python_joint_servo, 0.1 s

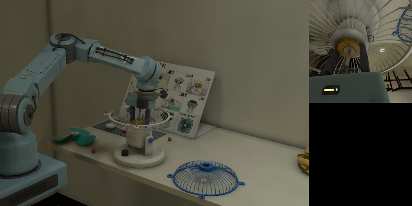R joints -28 71 -83 106 45 94 70, 533 -150 152, -1 0 -100, 11 -99 -1, 52. Torso joints 541. Camera -748 -1129 735, 77 56 -30, 60 -80 2
arm.servo_j([-0.491, 1.243, -1.446, 1.851, 0.779, 1.645, 1.227])
arm.gripper.move(0.052)
torso.move(0.541)

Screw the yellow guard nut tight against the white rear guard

arm.servo_j([-0.504, 1.272, -1.475, 1.869, 0.795, 1.669, 1.330])
arm.gripper.move(0.043)
